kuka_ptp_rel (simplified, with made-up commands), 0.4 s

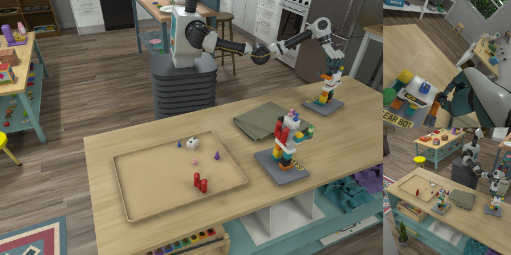R joints 76 16 52 -23 -96 44, 644 -478 234, 1 -2 -100, 41 -91 2, 1, tips 15 35 124, 16 58 125, 6 44 72, -10 40 64, -21 39 57. Torso joints 263. Base. Camera -278 -1532 833, 15 77 -62, 98 -20 -1

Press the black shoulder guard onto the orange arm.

PTP_REL {A1 -0.27, A2 0.08, A3 -0.66, A4 0.19, A5 0.77, A6 0.36}
GRIP(0.0)
SET_thumb({thumb_x -0.8, thumb_y -2.3, thumb_z 0.4})
SET_index({index_x -0.8, index_y 3.6, index_z 0.7})
SET_middle({middle_x 0.1, middle_y 0.1, middle_z -2.8})
SET_ring({ring_x 0.1, ring_y 0.9, ring_z -2.3})
SET_little({little_x -0.3, little_y 1.1, little_z -2.3})
